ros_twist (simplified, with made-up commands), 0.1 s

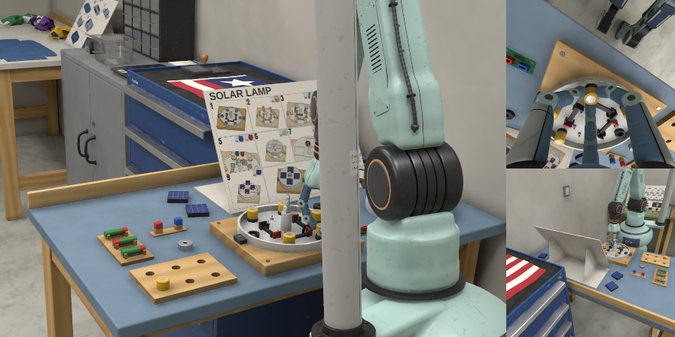R 264 -111 61, 0 0 -100, 11 99 0, 18, tips 0 -16 146, 15 9 146, -16 9 146. Base. Camera -664 842 655, 73 -60 -34, -62 -78 4

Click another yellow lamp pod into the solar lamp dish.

twist: {linear: {x: 0.000, y: 0.000, z: -0.023}, angular: {x: 0.00, y: 0.00, z: 0.00}}
gripper: {position: 0.003}
thumb: {thumb_x: 0.000, thumb_y: 0.000, thumb_z: 0.000}
index: {index_x: 0.000, index_y: 0.000, index_z: 0.000}
middle: {middle_x: 0.000, middle_y: 0.000, middle_z: 0.000}
cmd_vel: {linear: {x: 0.000, y: 0.000}, angular: {z: 0.00}}
